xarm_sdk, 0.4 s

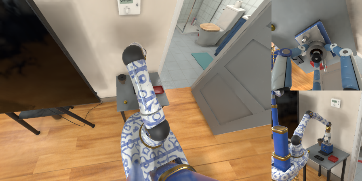R 565 -122 818, 0 0 -100, 30 -95 0, 52, tips 0 -34 146, 29 16 147, -30 18 147. Base. Camera 7 127 1477, 53 -19 -83, -34 -94 0
arm.set_servo_cartesian([565.1, -122.0, 818.1, -179.8, 0.2, 17.7])
arm.set_gripper_position(309)
arm.move_thumb(0.0, -34.1, 146.5)
arm.move_index(28.6, 16.3, 146.5)
arm.move_middle(-29.7, 17.7, 146.6)
base.move(0.0, 0.0, 0.0)

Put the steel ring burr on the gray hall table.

arm.set_servo_cartesian([565.2, -121.5, 846.2, -179.8, 0.1, 17.7])
arm.set_gripper_position(220)
arm.move_thumb(0.0, -15.4, 140.1)
arm.move_index(5.0, 3.2, 136.1)
arm.move_middle(-5.7, 2.9, 135.7)
base.move(0.2, 0.0, 0.0)
